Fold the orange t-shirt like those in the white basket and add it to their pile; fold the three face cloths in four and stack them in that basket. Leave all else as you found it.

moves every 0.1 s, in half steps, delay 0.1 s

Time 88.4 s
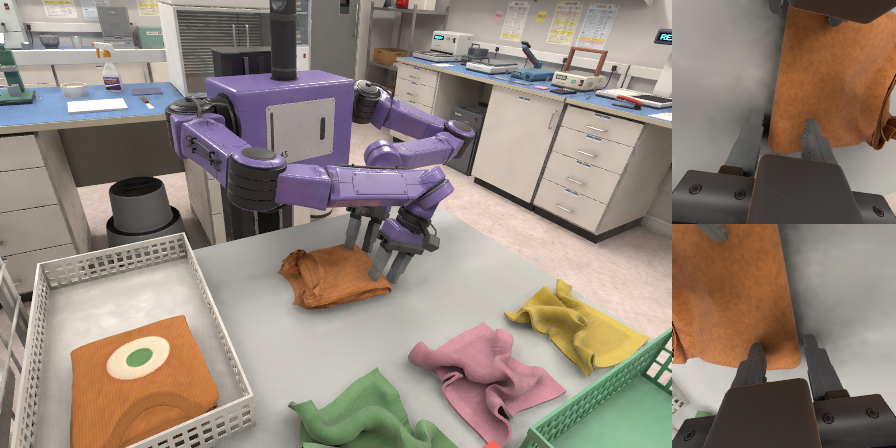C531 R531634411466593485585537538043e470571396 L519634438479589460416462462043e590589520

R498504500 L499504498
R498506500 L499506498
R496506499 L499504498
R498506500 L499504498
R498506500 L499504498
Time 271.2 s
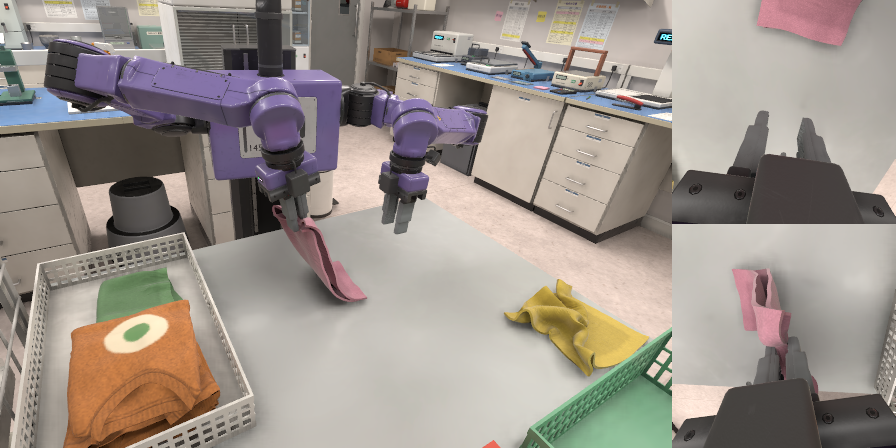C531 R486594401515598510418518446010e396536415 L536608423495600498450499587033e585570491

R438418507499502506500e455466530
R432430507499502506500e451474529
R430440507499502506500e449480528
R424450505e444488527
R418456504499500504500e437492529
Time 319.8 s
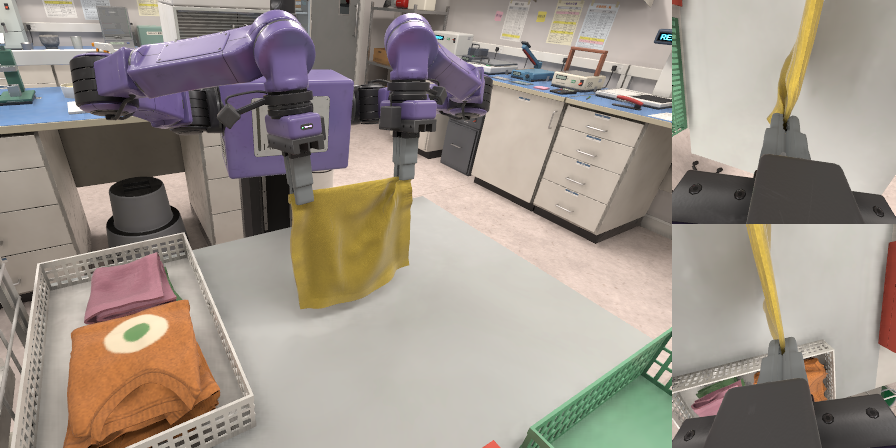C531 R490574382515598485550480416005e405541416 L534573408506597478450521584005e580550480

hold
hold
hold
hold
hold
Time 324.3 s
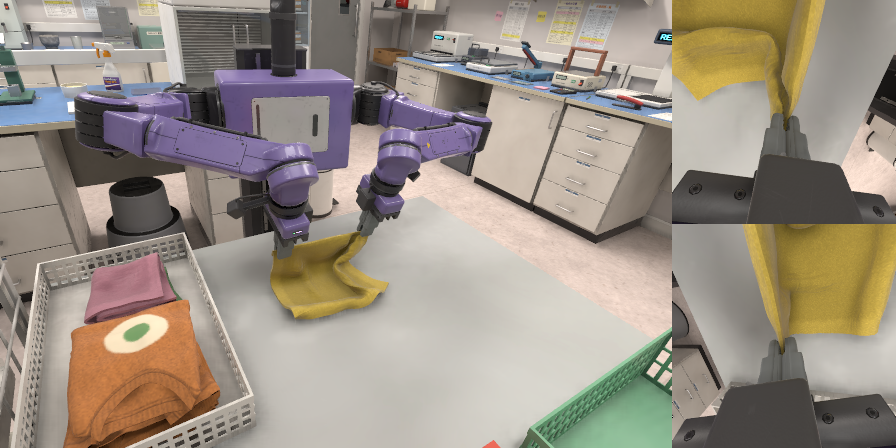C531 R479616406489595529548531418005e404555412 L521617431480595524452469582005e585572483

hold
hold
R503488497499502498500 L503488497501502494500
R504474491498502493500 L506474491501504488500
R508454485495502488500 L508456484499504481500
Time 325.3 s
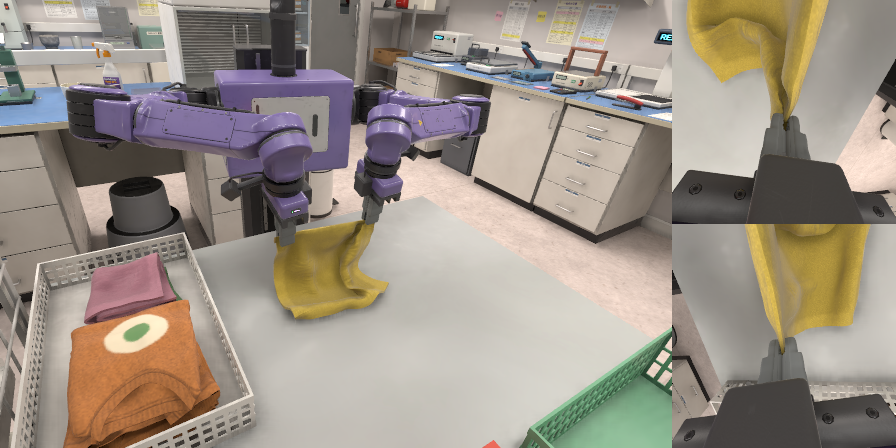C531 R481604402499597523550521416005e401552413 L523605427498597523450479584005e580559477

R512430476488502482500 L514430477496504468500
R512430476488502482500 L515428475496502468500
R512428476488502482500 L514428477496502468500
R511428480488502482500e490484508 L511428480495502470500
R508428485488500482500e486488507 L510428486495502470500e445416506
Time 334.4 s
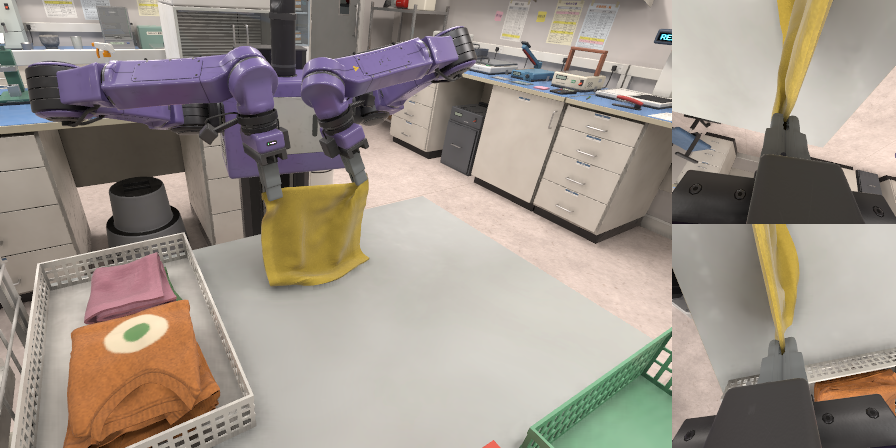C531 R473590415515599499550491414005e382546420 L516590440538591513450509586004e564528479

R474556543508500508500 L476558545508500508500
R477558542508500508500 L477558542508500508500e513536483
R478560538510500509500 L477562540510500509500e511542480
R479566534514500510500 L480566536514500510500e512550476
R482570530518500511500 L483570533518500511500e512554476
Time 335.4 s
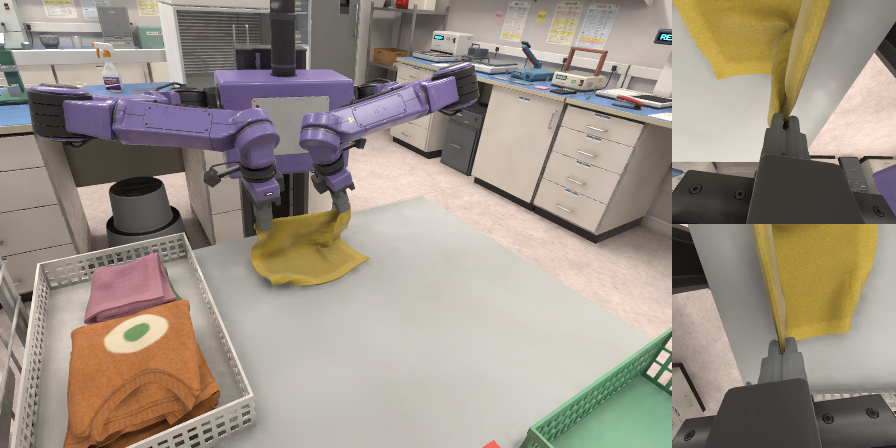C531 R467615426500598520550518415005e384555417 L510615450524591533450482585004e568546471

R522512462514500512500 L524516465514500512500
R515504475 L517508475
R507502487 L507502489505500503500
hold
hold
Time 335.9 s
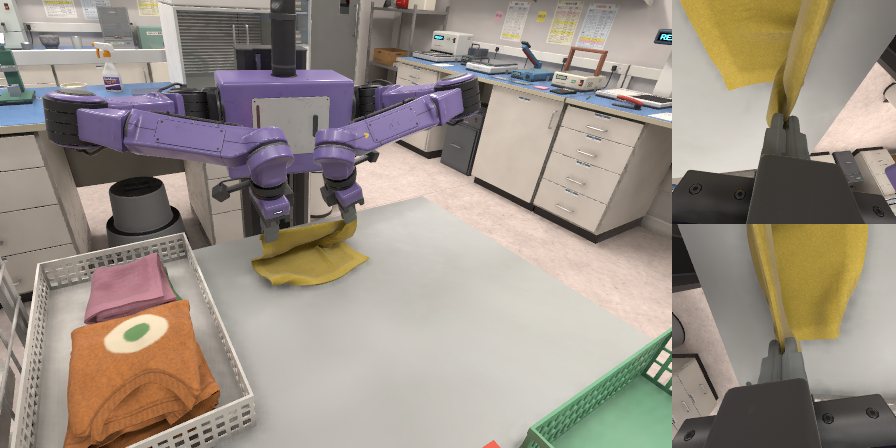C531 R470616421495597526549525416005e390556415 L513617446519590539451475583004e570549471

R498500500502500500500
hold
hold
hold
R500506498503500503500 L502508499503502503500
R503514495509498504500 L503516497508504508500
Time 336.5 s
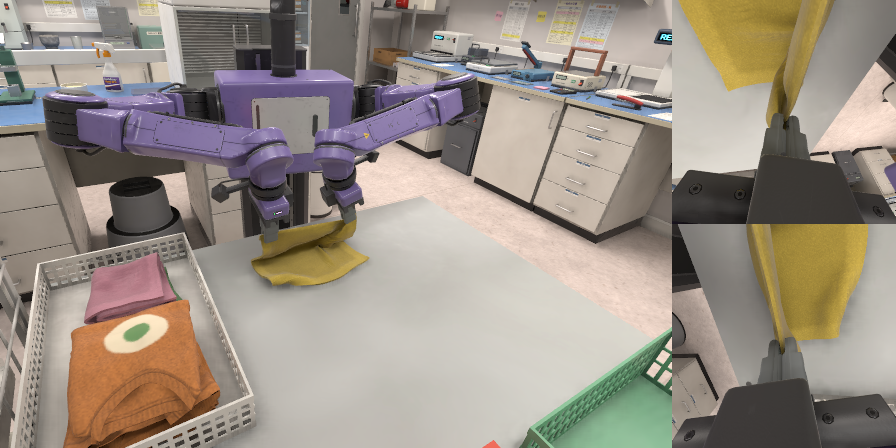C531 R470617420495596526549525416005e390556415 L513617446519590539451475583004e570549471

R507526489515498508500 L504526493513508514500e508540494
R510534486520500511500 L506534491516510517500
R510538484521500514500 L506540491518514519500
R508540485521500514500 L506542491517514521500
R508540485521498514500 L504542493517516521500
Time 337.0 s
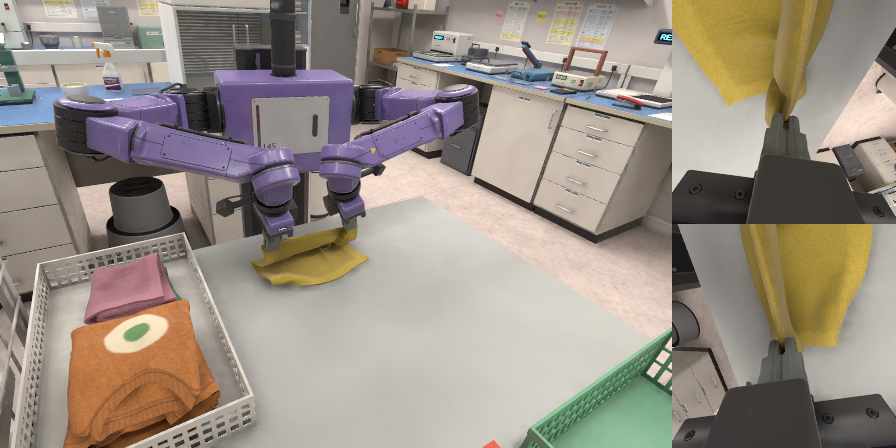C531 R472622418488592537547538420005e397559412 L514623444513588546460462583004e571558469

R505542487519498513500 L504542493517516521500
R507542489519498513500e544532491 L503542495519518521500
R504542493519500513500 L503540497517516521500e499552496
R501536494515500512500 L502534500516514517500
R500528498512500509500 L500528502511510513500
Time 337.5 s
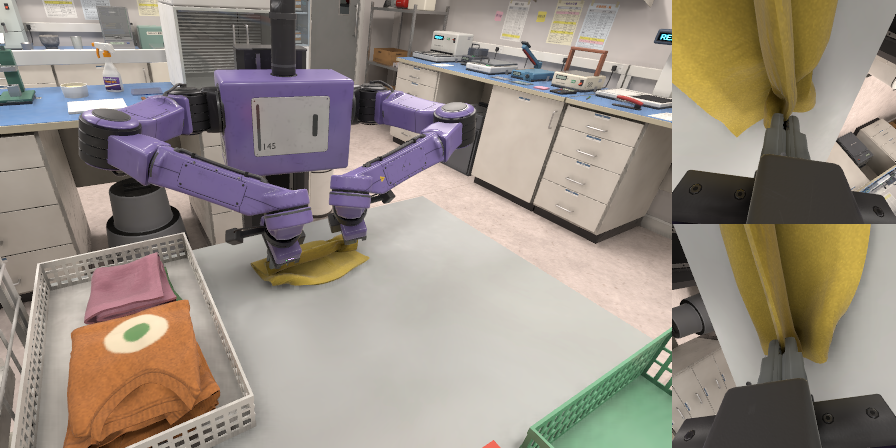C531 R473630416480585548544552427005e405564411 L514630443506583555474448581004e571566468

R500516500
R498508500 L500508502
L500502502502502500500
hold
hold
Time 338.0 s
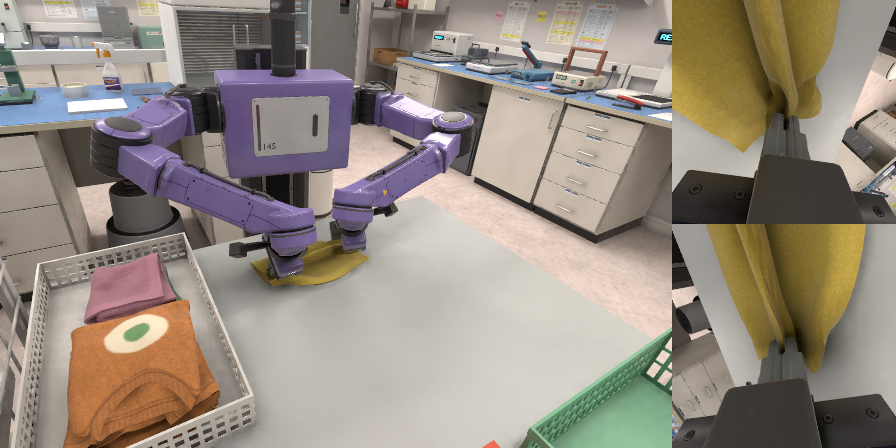C531 R473634416477582553542557429005e408566410 L514634443504581559481443580004e570570468

hold
R500500500500500500516 L501502502500500500516
hold
hold
R500500500
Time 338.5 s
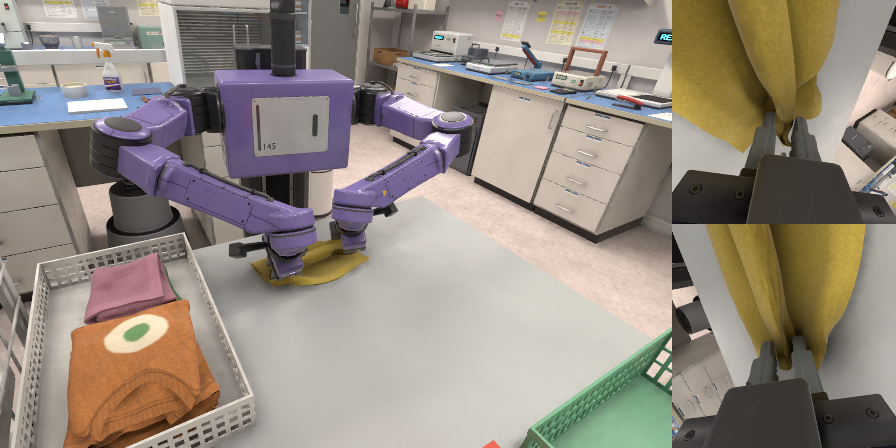C531 R473634416477582553542557429021e408566410 L514634443504581559481443580020e570570468

R500500500500500500504 L500500500500500500504
R500498500
R508490485498502500500 L508490485498498501500
R520474462495506497500 L518474461493492502500
R530460448489510495503 L528462445487484503500
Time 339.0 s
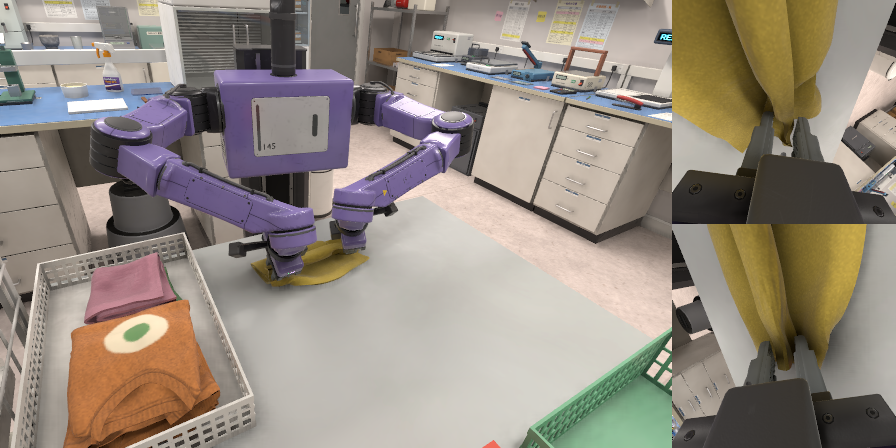C531 R473634415477582553542557429024e408566410 L514634443503581559481443580024e570570468

R529456450485514494500 L535458445483480504500
R522460464483520494500 L536462458481480503503e532486527
R513466481481528495500 L532466471481484501500
R506470491480534497504 L529470483483488502500
R501472494482538499500 L526474488484490500500
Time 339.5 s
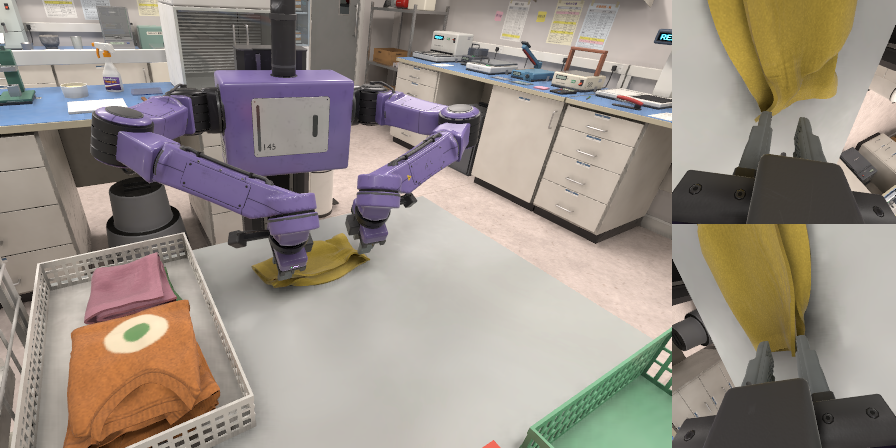C531 R478625407487588546533547418031e407560411 L522625433495587548472452583027e576565473

R499476496482538499503 L527476490484490500500
R499478498482538499500e463480507 L529478493484490500500
R499480498482538499500e461482508 L530480495485490500500
R499480498482538499500e463484509 L530480497485490502500
R499482498482538499504 L527482499485490502500
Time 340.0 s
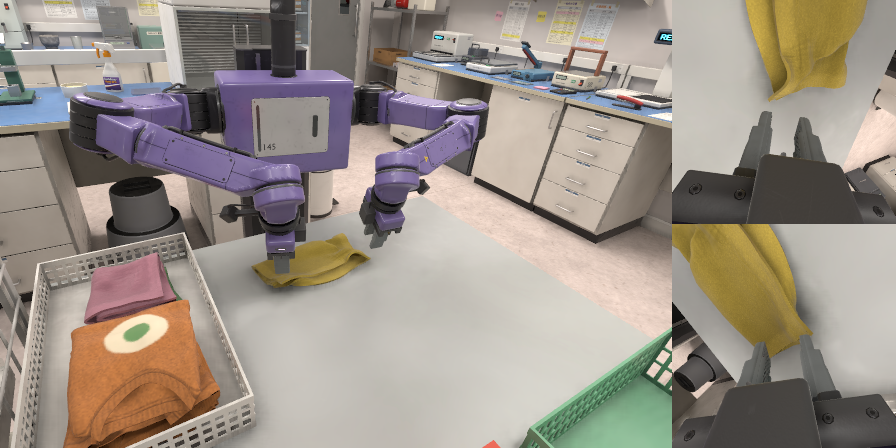C531 R478621406498593536511536407034e401556412 L527621431492592538466461586027e581563478

R499482498482538499500 L529482499485490500500
R499486498484538500500 L529482501485490500500
R496486499485538500500 L531482502485492500500
R496488499487540501504 L530482504485492500500e524502535
R495488503491542502500 L530482504488494499500e522500535
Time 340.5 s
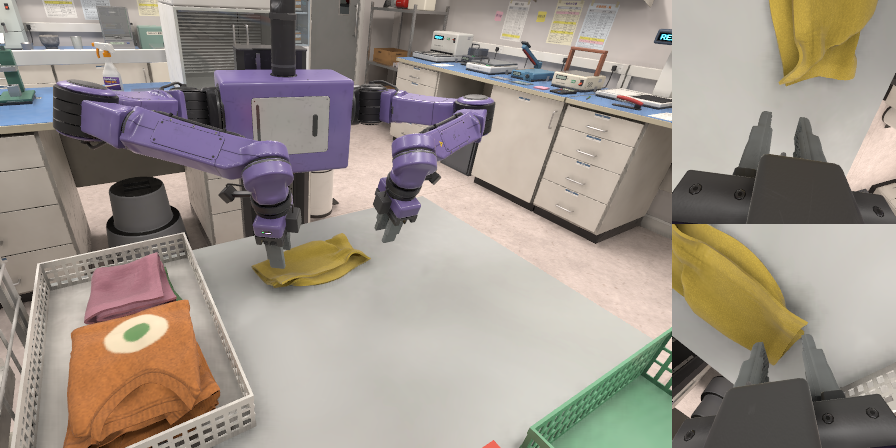C531 R478617405507597522482523404042e393550415 L534617431488596526460471587027e588562487

R495488503495542505500 L530482506488494497500e521504532
R495488505497542505500 L531482506490496498500e519498532
R494490507497542505503 L533484507490496498500
R496492509497542503500 L534486505490496498500
R493490511497542503500e487488509 L534484505488494497500
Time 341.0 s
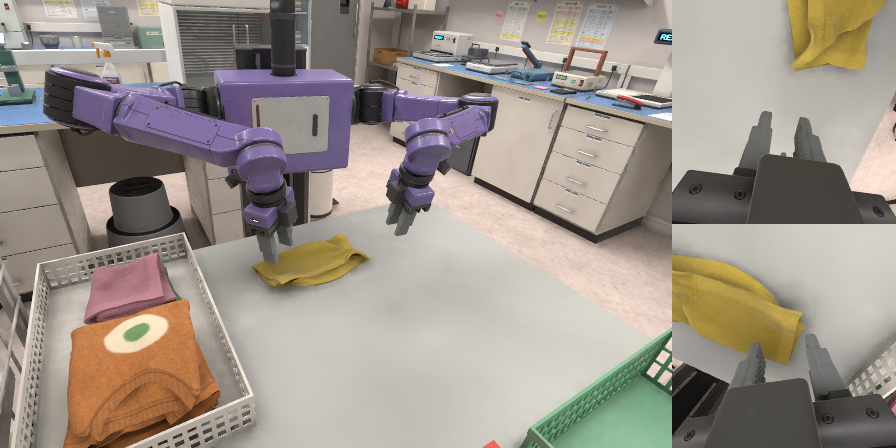C531 R477615406510598515454518413045e390546417 L540613432489598518456479587027e592562494

R493490511499542504500e487486509 L533484507488494497500
R491492512499542504504 L533484508488494497503
R493494513499542504500 L535484509490496498500
R492494515497542503500 L535484509490496498500
R492496515497542505500 L537486508490496498500
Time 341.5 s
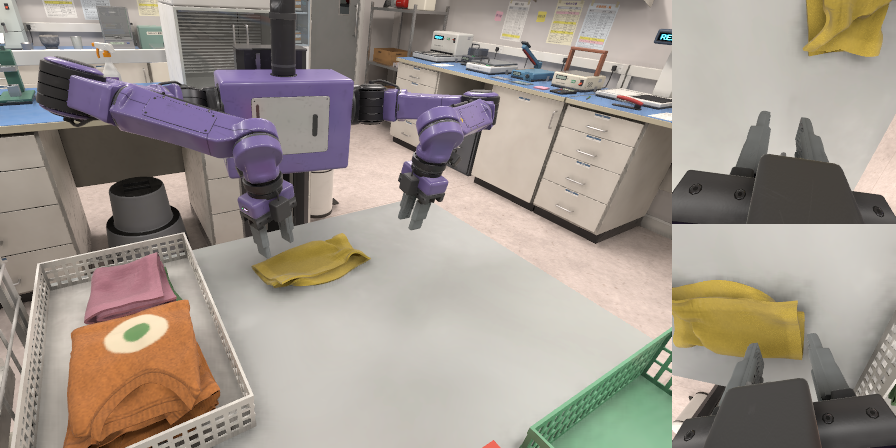C531 R475613409511599511429516431049e388542419 L547610434490599510452487587030e595562502

R492496515497538503500 L533488508490496498500
R493498511499530504500 L527490507492496498500
R496498509500520502503e495496505 L519494505
hold
R498500501
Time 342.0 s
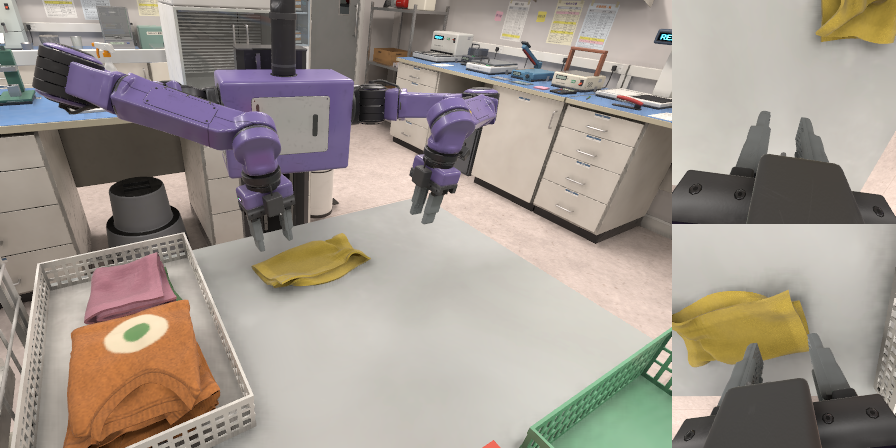C531 R474613411511599506415513449052e387540421 L553608435491600504450492586030e597562507

hold
hold
R500500500
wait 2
R497512503
R494528507500498500500
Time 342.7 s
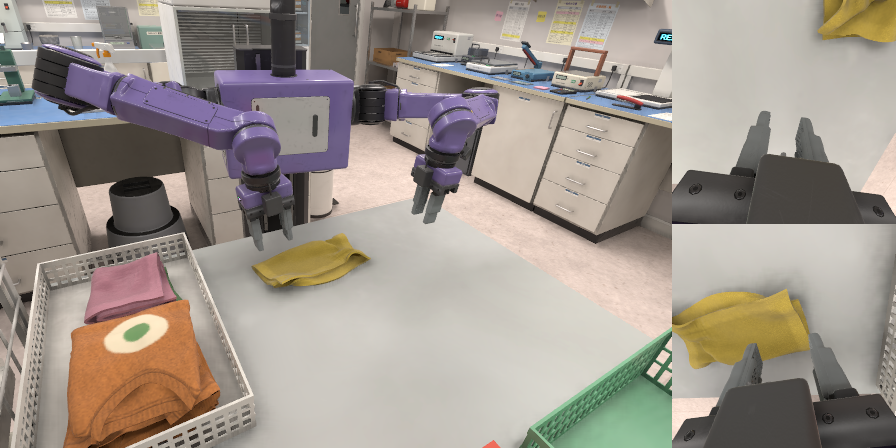C531 R474613411511599506415513450052e387540421 L553608435491600504450492586030e597562507

R491548512500496500500
R491560512500494500500
R491570512500494500500
R491574510500494500500e506536485
R494574507e506536485
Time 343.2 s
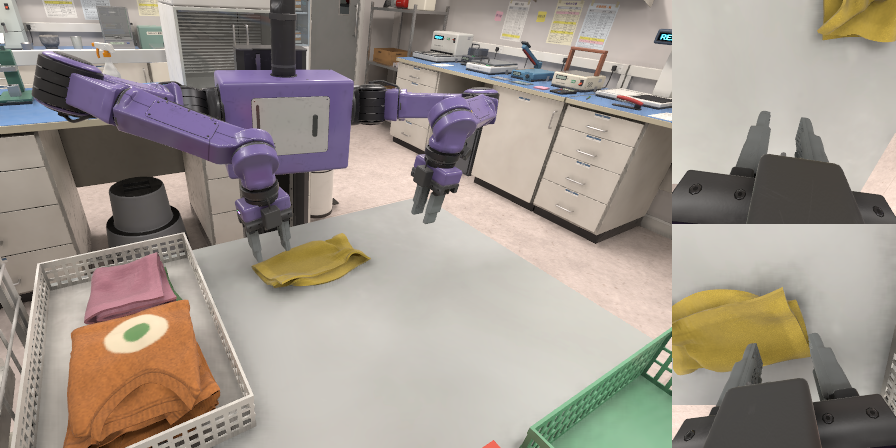C531 R472622413510599507416512447052e387543420 L553608435491600504450492586030e597562507

R495572505e508536485
R497562503e509528488
R500548502e509520490
R500528500e508514494
hold
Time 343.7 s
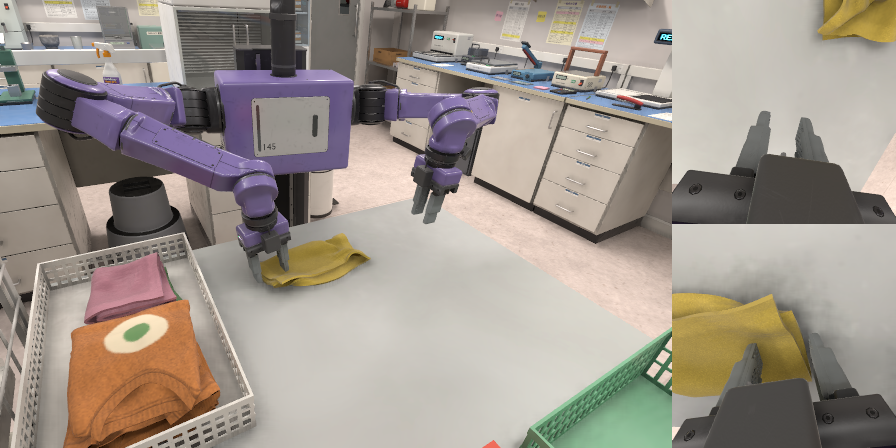C531 R471637414510599507417512446052e389550417 L553608435491600504450492586030e597562507

hold
hold
hold
R500502500
R500504502
hold
R500506502
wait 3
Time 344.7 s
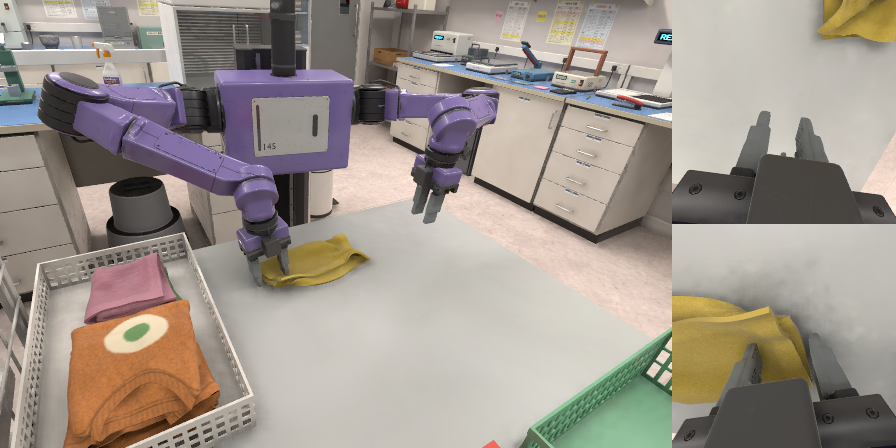C531 R471638414510599506417512446052e389550416 L553608435491600504450492586030e597562507

R501506502500500500494
R505506503
R507504506500500500494
R507504506
R507504504502500499496
R507504506503500497494
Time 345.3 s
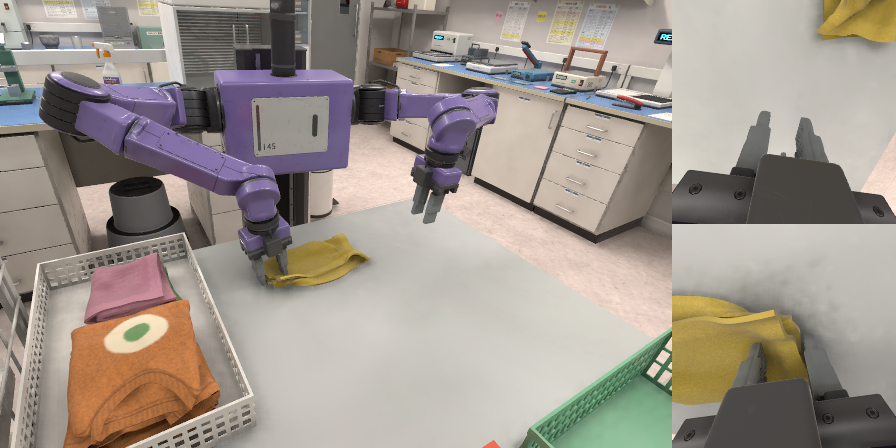C531 R472638414510599506417512446042e390550416 L553608435491600504450492586030e597562507

R507504504503500497493
R507506504503500497500
R505504503503500497500 L500500500
R507504506503500495497
R509504506503500495490
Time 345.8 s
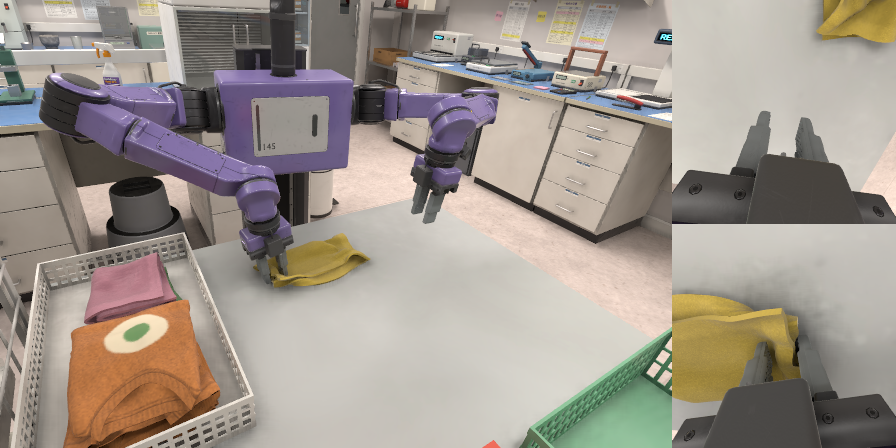C531 R473638415513599508417515446028e389551416 L553608435492600504450492586030e597562507

R507504506503500495495
R505506503503500495500
R507506506503500495497
R509504506504500493490
R509504506506500493500
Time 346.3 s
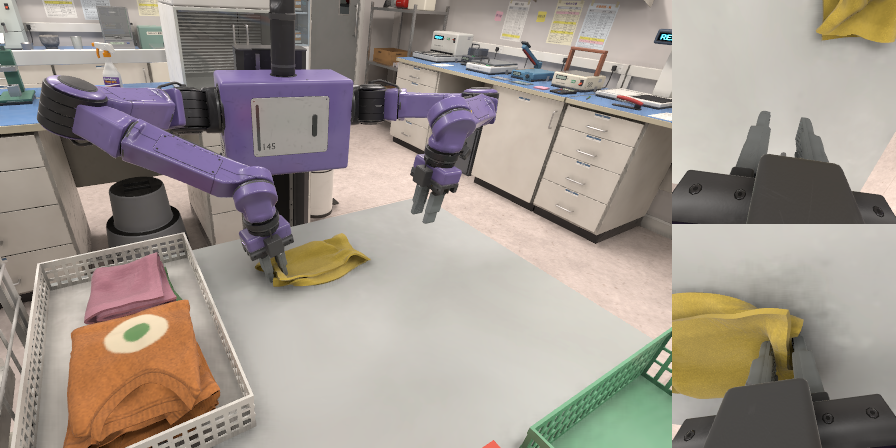C531 R474638416517598510418520447015e388552416 L553608435492600504450492586030e597562507

R507504506506500493486
R507504506
hold
hold
hold
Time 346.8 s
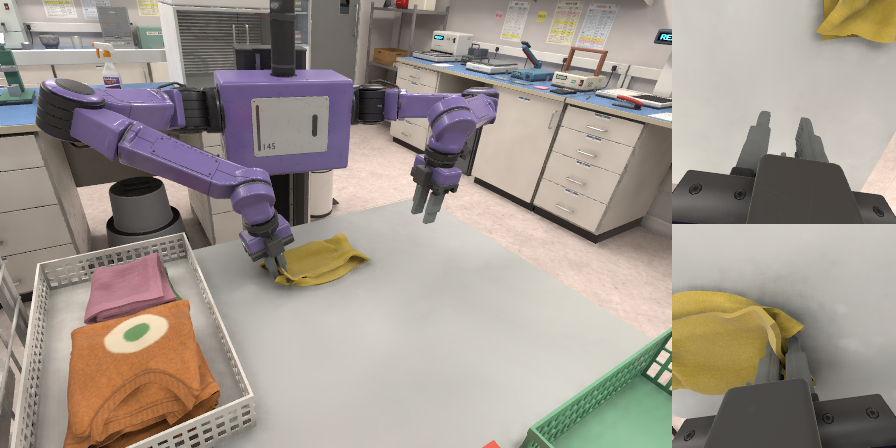C531 R475638416520597513419524447010e387553416 L553608435492600504450492586030e597562507

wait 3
R503488503
R503470505502498499500
R505446505
R503426505
R503412503501500502500e492464515
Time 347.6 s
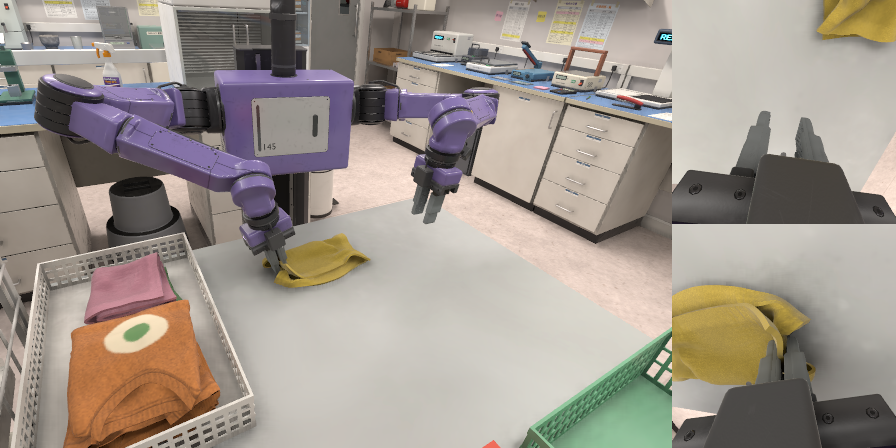C531 R476631417520597514419524447008e386549418 L553608435491600504450492586030e597562507

R503408505501500504500e494460515
R505408505500500506500e501462513
R504408507500500506500
R502408507500500506500
R500408506500500506500
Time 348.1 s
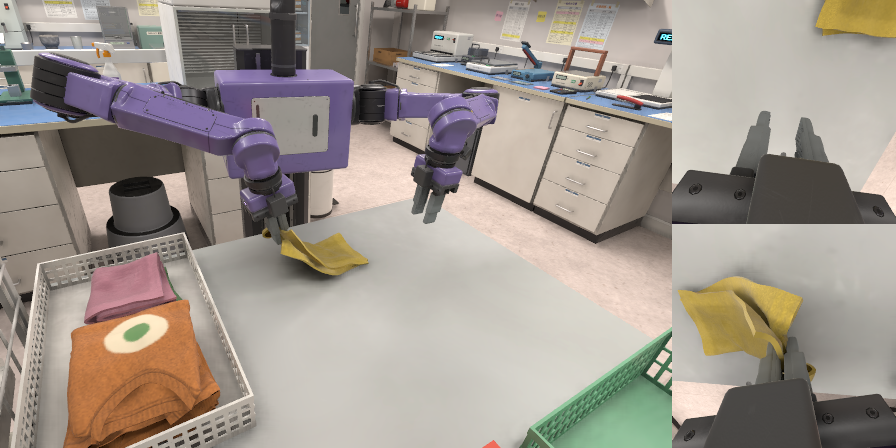C531 R476613418517598514418522447008e385543420 L553608435491600504450492586030e597562507

R499408506500502506500
R497410505502502507500e505460520
R493408504502502507500e503464519
R489408503502502509500e503466519
R485408502502502509500
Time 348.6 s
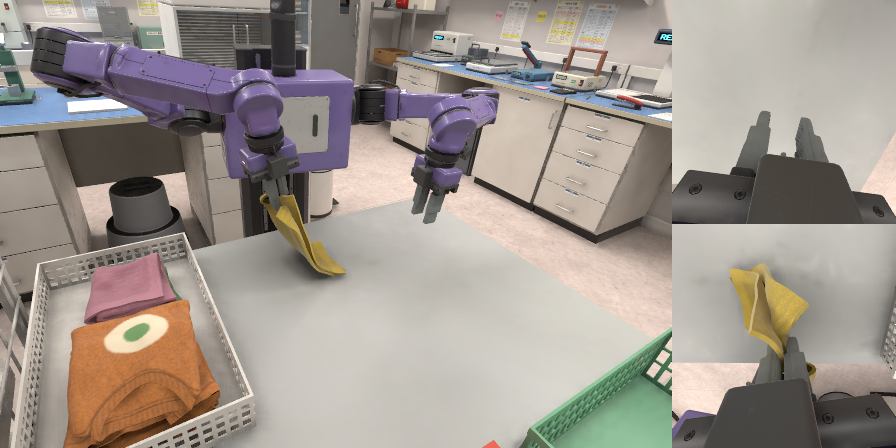C531 R475592419513598514417518448008e386532425 L553608435491600504450492586030e597562507

R481410501502502509500
R478412498502504509500
R472416495502504509500
R461420490502502509500e492474525
R454426488502502509500e488480524
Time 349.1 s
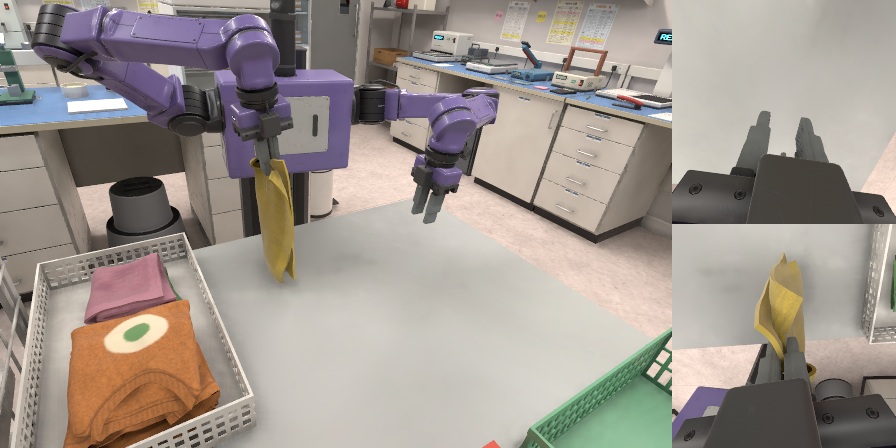C531 R471576419508599515415515450008e386526430 L553608435491600504450492586030e597562507

R454440486502502509500
R462456488502502507500
R477474492
hold
R496496499
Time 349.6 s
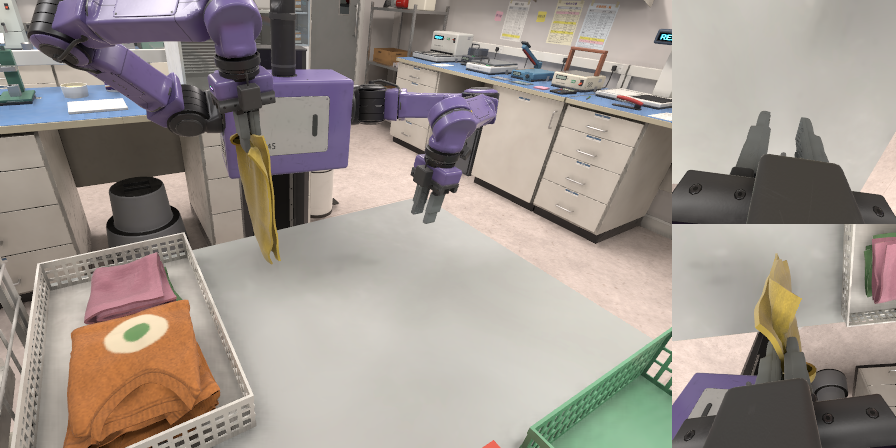C531 R464565416504599517414512451008e383523434 L553608435491600504450492586030e597562507

hold
hold
hold
R500500500500500502500
hold
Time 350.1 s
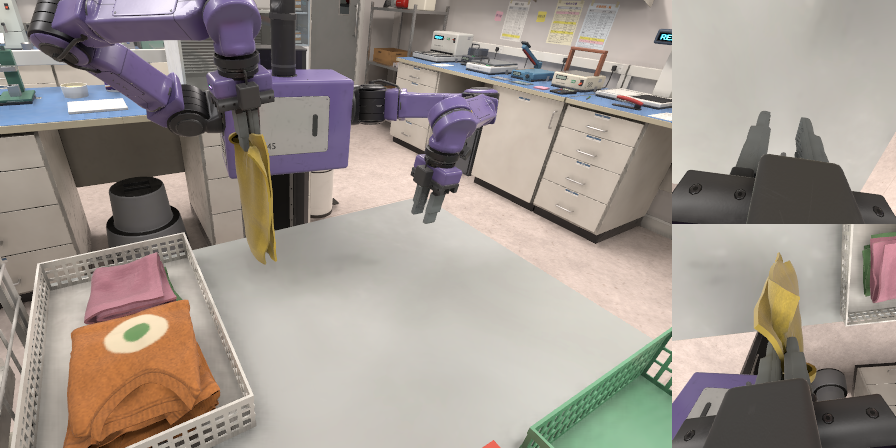C531 R463565416504599517414512451008e383523434 L553608435491600504450492586030e597562507

hold
hold
hold
hold
hold
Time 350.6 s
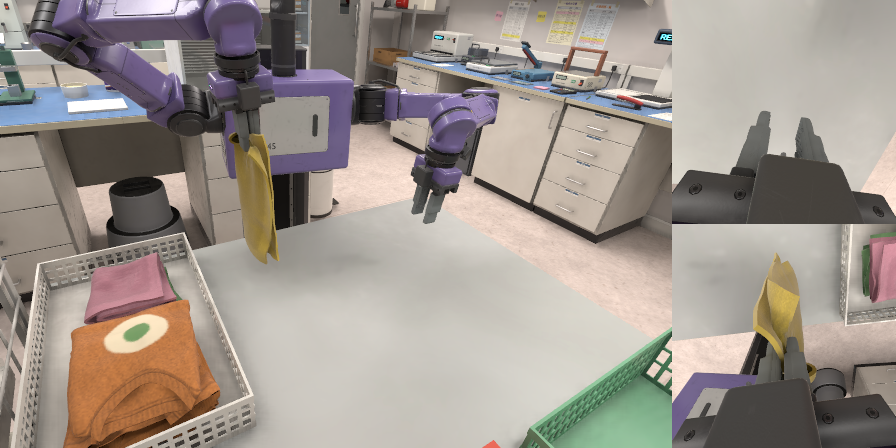C531 R463565416503599517414511451008e383523434 L553608435491600504450492586030e597562507

hold
hold
hold
hold
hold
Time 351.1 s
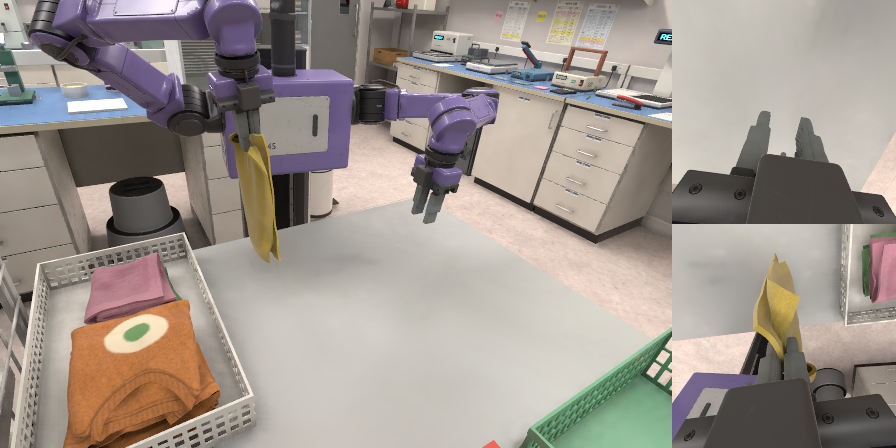C531 R463565416503599517414511451008e383523434 L553608435491600504450492586030e597562507

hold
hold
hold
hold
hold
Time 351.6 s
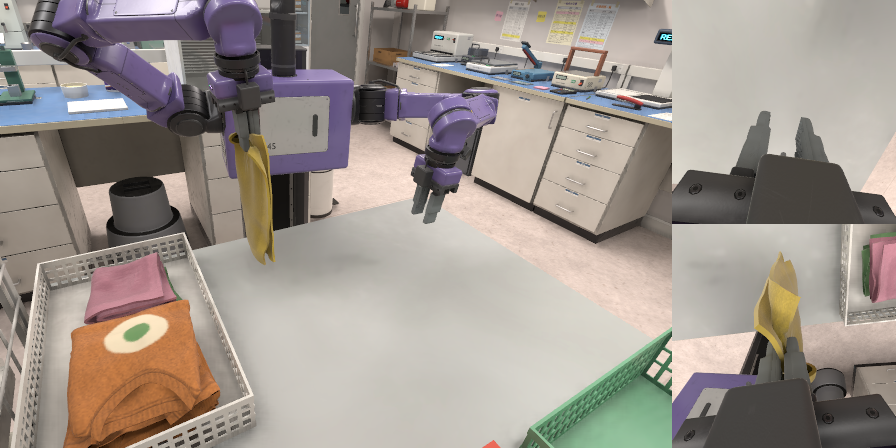C531 R463565416503599517414511451008e383523434 L553608435491600504450492586030e597562507

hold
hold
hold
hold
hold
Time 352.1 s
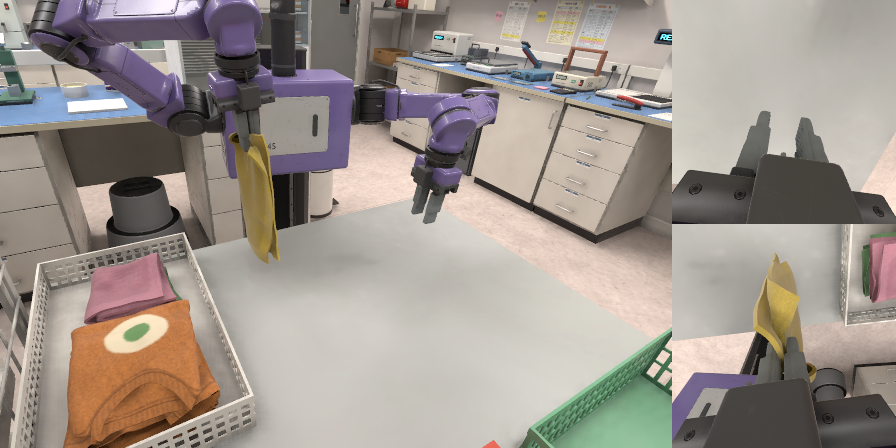C531 R463565416503599517414511451008e383523434 L553608435491600504450492586030e597562507

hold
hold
R489494495
R476486490500498502500
R457478483501496502500
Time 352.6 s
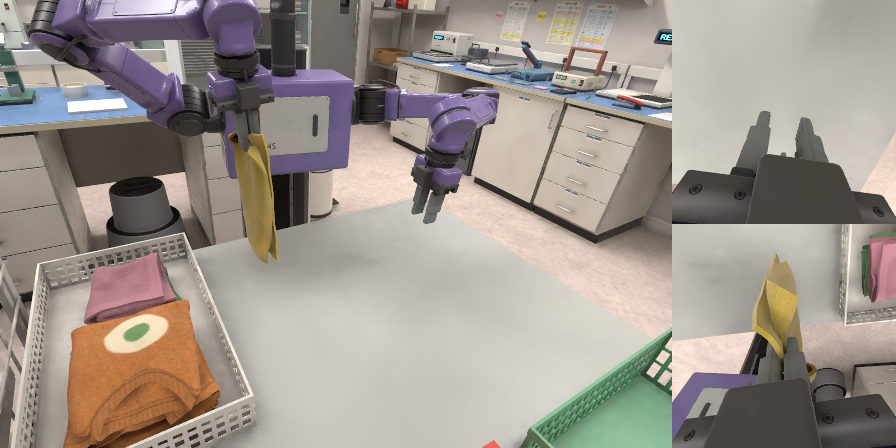C531 R462564416503599517414511451008e382523435 L553608435491600504450492586030e597562507

R444474477503494505500
R437472473503492505500e475508510
R433474470503492505500
R433478470503492505500
R431482470503492505500
